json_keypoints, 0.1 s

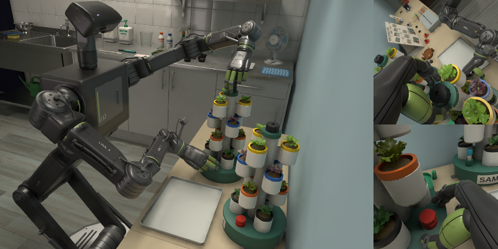R 452 170 76, 40 62 -67, 87 -48 8, 60, tips 15 9 124, 24 84 126, 6 84 125, -10 40 66, -21 39 60. L 492 243 391, 0 2 -100, 11 99 2, 46, tips 15 -16 124, 24 -77 125, 7 -77 125, -10 -40 64, -22 -39 58. Base. Camera 658 -814 734, -28 86 -44, 94 33 6
{"right": {"points": [403.1, 95.5, 156.9, 416.7, 189.0, 72.8, 486.7, 150.5, 79.5], "thumb": [15.4, 8.9, 124.2], "index": [23.8, 84.1, 125.8], "middle": [5.9, 83.8, 125.1], "ring": [-9.9, 40.3, 66.1], "little": [-21.3, 39.3, 59.9]}, "left": {"points": [492.8, 241.6, 510.6, 496.2, 276.4, 391.1, 488.7, 210.5, 390.1], "thumb": [15.4, -15.8, 124.1], "index": [24.1, -77.2, 125.1], "middle": [6.6, -77.0, 124.9], "ring": [-9.5, -40.1, 63.9], "little": [-21.6, -39.2, 58.4]}, "base": [0.0, 0.0, 0.000]}

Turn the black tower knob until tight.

{"right": {"points": [402.9, 94.7, 148.2, 414.5, 187.5, 62.5, 486.3, 147.9, 68.8], "thumb": [5.5, 7.1, 123.2], "index": [23.8, 84.0, 125.8], "middle": [4.0, 84.8, 126.1], "ring": [-10.0, 39.9, 65.7], "little": [-21.2, 39.2, 59.6]}, "left": {"points": [491.4, 244.3, 510.4, 480.2, 277.0, 390.8, 502.4, 214.2, 390.1], "thumb": [15.3, -16.1, 124.0], "middle": [6.7, -77.0, 124.9], "ring": [-9.5, -40.1, 64.7], "little": [-21.4, -39.2, 58.6]}, "base": [0.0, 0.1, 0.000]}
